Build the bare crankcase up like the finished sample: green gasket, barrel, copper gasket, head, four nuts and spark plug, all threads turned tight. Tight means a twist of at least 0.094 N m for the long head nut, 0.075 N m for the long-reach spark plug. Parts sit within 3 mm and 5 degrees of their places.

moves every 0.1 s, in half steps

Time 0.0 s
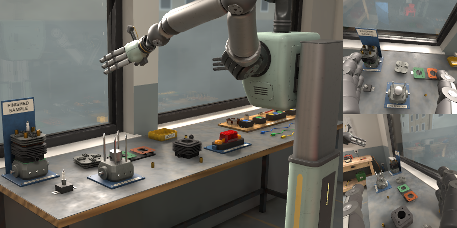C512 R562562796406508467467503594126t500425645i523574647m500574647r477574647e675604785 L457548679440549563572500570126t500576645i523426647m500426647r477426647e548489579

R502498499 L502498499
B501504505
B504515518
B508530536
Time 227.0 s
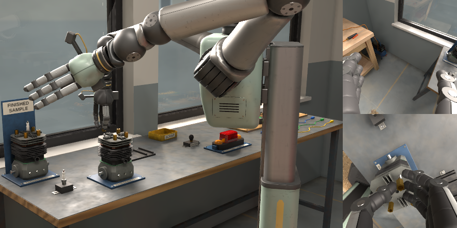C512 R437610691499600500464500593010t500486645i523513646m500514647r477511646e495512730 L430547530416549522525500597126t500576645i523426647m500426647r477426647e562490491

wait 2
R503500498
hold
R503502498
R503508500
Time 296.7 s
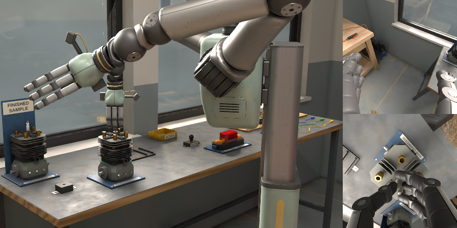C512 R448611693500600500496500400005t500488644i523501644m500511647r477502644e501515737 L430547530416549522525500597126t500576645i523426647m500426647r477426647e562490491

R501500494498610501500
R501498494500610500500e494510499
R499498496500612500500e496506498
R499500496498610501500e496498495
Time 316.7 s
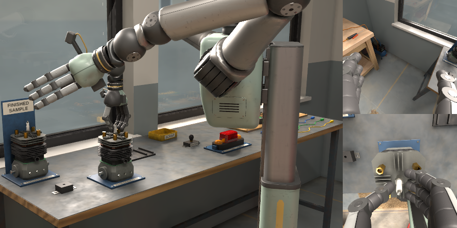C512 R448611693500600500561500579017t500482645i523517647m500517646r477516646e501508735 L430547530416549522525500597126t500576645i523426647m500426647r477426647e562490491

R502500496500388500500t500503500i500496500m500497500r500497500
R500498497500390500500t500505500i500494500m500495500r500495500e497504500
R502498499500390500500
R503500498502388499500t500505500i500494499m500495500r500495500
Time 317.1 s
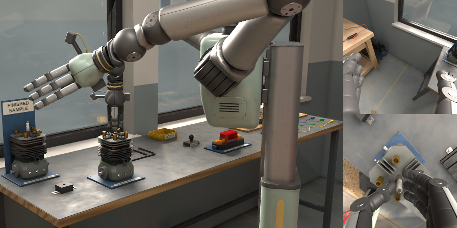C512 R447611693500600500482500598010t500485645i523512647m500513647r477512647e501508735 L430547530416549522525500597126t500576645i523426647m500426647r477426647e562490491

R502500496502414499500t500500499i500494500m500495500r500495500
R503500498500458500500t500500499i500494500m500495500r500495500
R502500499t500499500i500495500m500500499r500495500
Rt500503499i500499499m500498499r500499499
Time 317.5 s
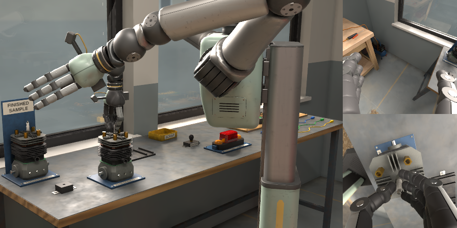C512 R447611693500600500445500584008t500485645i523506647m500511647r477507647e501506734 L430548530416549522525500597126t500576645i523426647m500426647r477426647e562490491

Rt500508497i500498498m500496498r500498498
R502500496500524500500t500513495i500496498m500494498r500497498
R503498498500564500500t500513495i500496498m500493498r500496498
R502498499501590502500m500492497
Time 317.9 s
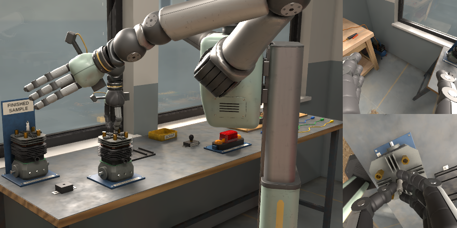C512 R448611693500600500464500593006t500488644i523503645m500511647r477504645e501508734 L430548530416549522525500597126t500576645i523426647m500426647r477426647e562490491

R502498499501600502500i500498499m500491497
R503498500500602500500
R503500500500602500500
R502500499500604500500e497518505
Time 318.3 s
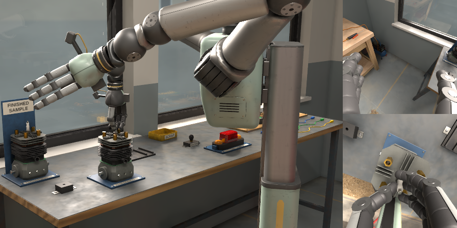C512 R448611693500600500538500593005t500488644i523501644m500511647r477502644e501512736 L430547530416549522525500597126t500576645i523426647m500426647r477426647e562490491

R502498499498602501500
R501500502500602500500m500490496
R503500500500602500500r500499500e496514501
R503500500500578500500m500489496
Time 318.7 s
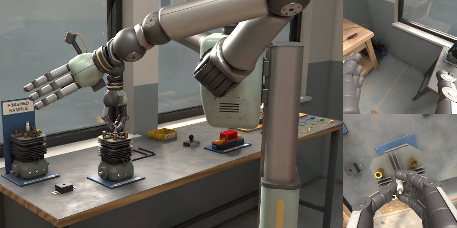C512 R448611692500600500591500542005t500489644i523501644m500512647r477502644e501514737 L430548530416549522525500597126t500576645i523426647m500426647r477426647e562490491

R503500500500540500500
hold
Ri500499500
hold
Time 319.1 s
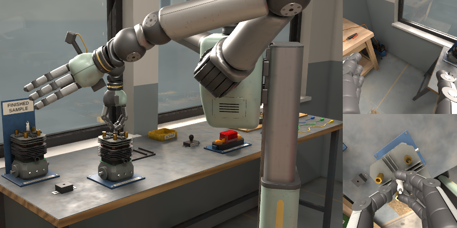C512 R448611692500600499597500525005t500489644i523501644m500512647r477502644e501515737 L430548530416549522525500597126t500576645i523426647m500426647r477426647e562490491

R504500499503502500500t500516492i500496498m500485493r500496498
Rt500521489i500493497m500482492r500493497
R503500500500516500500t500521489i500494497
R503500500500540500500t500521489m500481491e499498498
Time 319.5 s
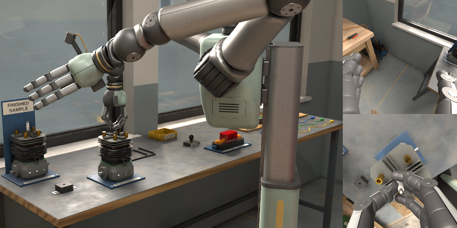C512 R447611692500600500599500516004t500491643i523495641m500513648r477496641e501515737 L430548530416549522525500597126t500576645i523426647m500426647r477426647e562490491

R504498502500558500500i500498499m500479491e498490494
R504498502500562500500m500478490
R505500503500562500500
R505498503500562500500i500499500
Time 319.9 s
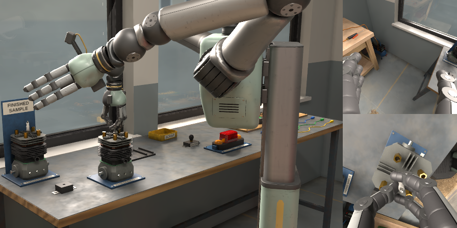C512 R447611692500600500596500471004t500492643i523494641m500513648r477495641e501514737 L430548530416549522525500597126t500576645i523426647m500426647r477426647e562490491

R505498503500562500500m500477490
R505500503500562500500t500518490e497504500
R507498505500564500500e498490494
R508498507500562500500e499492496
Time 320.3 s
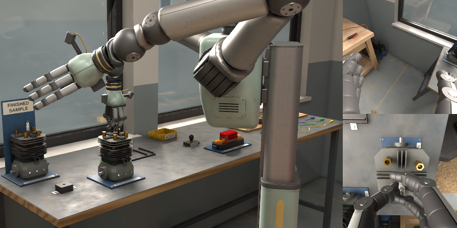C512 R446611692500600499573500431003t500493643i523493641m500513648r477495641e501514737 L430548530416549522525500597126t500576645i523426647m500426647r477426647e562490491

R508498507502562499500i500499500m500476489r500499500e499500498
R511498507502564499500t500517491
R512498506502564499500m500475489r500498500
R513498507500562500500
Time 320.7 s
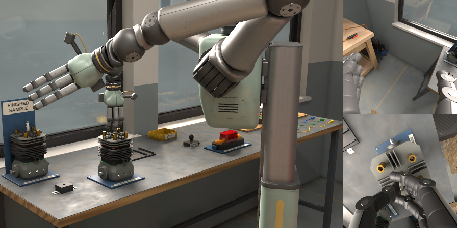C512 R446612693499600499534500406000t500495642i523492641m500511648r477494641e501515737 L429548530416549522525500597126t500576645i523426647m500426647r477426647e562490491

R516498508502562499500i500499500e501500502
R519498505502562499500t500515492m500475488e499488496
R520498502502562499500t500518489m500480492r500499500e498496497
R521498501500562497500t500518489i500499499e498506501
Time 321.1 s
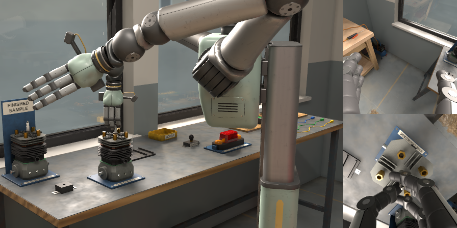C512 R446612694499600500488500401000t500497642i523491641m500510648r477493641e502514738 L429548530416550522525500597126t500576645i523426647m500426647r477426647e562490491

R522498498500562497500t500518489m500481492r500499499
R522498495500560497500i500498499r500498499
R522496490499560498500m500480492e497508500
R521496488499560498500e498492494
